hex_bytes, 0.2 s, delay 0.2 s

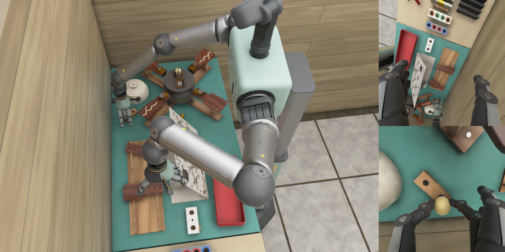R -357 1508 1098, 0 100 -2, 14 -2 -99, 24, tips 0 -21 144, 23 77 145, 0 20 146, -23 85 142. L -100 1066 473, 0 100 0, -93 0 -38, 126, tips 0 76 145, 23 -74 147, 0 -74 147, -23 -74 147. Base. Camera 1565, 0 83 56, 100 0 0

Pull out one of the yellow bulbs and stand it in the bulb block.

80A7F982A800800800EDD800800800800800800800800800800800800800800800800800800000800800800800800800800800800800800800800800800
